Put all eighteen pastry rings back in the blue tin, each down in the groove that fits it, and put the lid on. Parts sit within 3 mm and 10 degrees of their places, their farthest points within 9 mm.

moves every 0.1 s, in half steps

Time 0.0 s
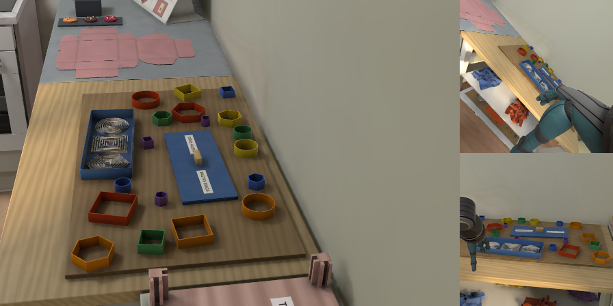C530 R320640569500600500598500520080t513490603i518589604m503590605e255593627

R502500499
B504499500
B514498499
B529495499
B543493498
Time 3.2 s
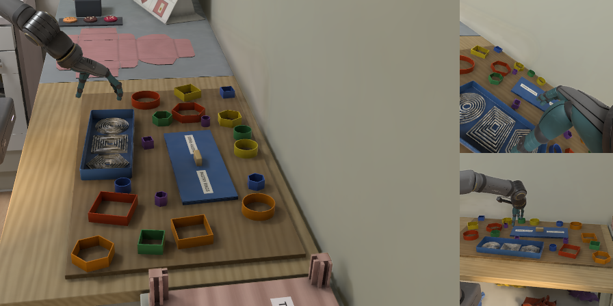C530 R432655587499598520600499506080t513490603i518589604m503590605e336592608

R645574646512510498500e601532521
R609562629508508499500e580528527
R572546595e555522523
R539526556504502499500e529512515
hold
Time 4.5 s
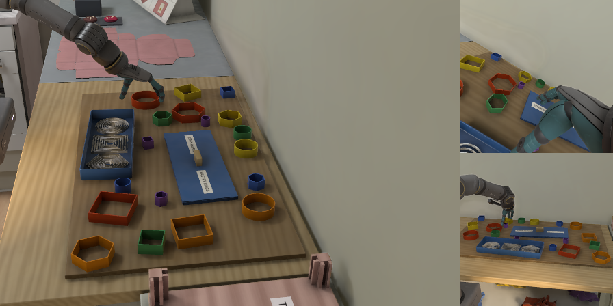C530 R451666609501597525600499502080t513487602i518591603m503592604e352597612

Rt498483488i500519487m500514490
Rt500488490i500514489m500514489
Ri500508492
Rt501497497
hold
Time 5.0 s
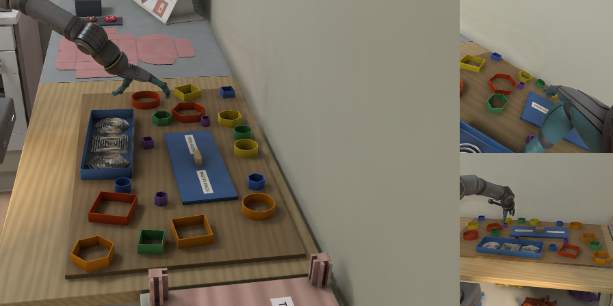C530 R450666609501597525600499502080t512470590i518609592m503610591e352597612

R502500499t500502502i500490507m500497503
R510502503t500508507i500486510m500491508
R522504507500502500500t500511509i500486510m500488509
R541508515t500510507i500486508m500488508
R561510523502502499500t500507504i500486506m500487507
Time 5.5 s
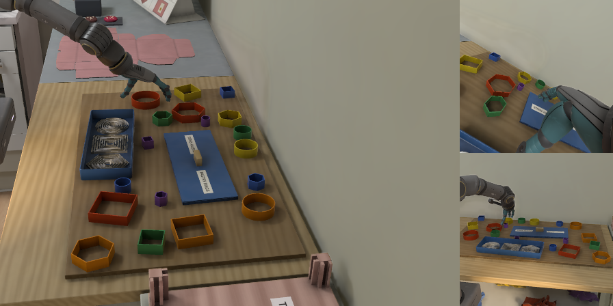C530 R454667611501597525600499501080t512480598i518594602m503598601e354598613

R583512532506504500500t500504502i500486504m500488505
R598512537508506499500t500505502i500489502m500488503
R608514542511508500500t500506504i500492501m500490502
R613516543511508500500t500508504i500490500m500490501
R615520542513508500500t500508503i500487500m500488500
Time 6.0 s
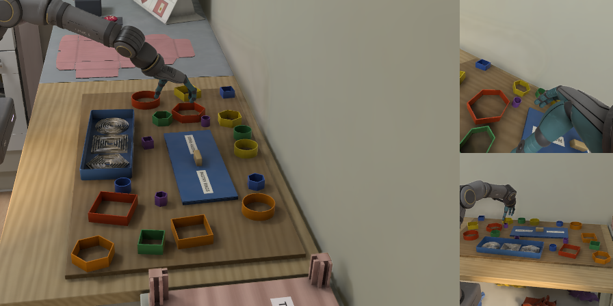C530 R475669619501595530600500497078t512488603i517576605m503581605e370611615

R608526540513508500500t500512502i500488500m500488500
R592534533512508498500t500511501i500495500m500488500
R571540526510508499500t500512500i500495500m500490500
R544538516t500513500m500495500
R524532508t500513500m500496500
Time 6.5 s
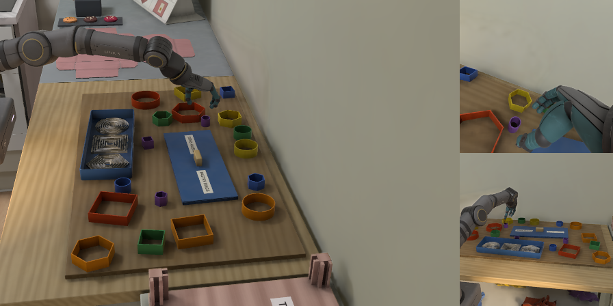C530 R491677625502593537600500492048t512506604i517565605m503566605e385636614

R510520503t500506501i500496500
Rt501519498i500487498m500492499
Rt500503500i500501500m500499500
Rt501511498i500496499m500497499
R500498500t500495501i500507501m500503501
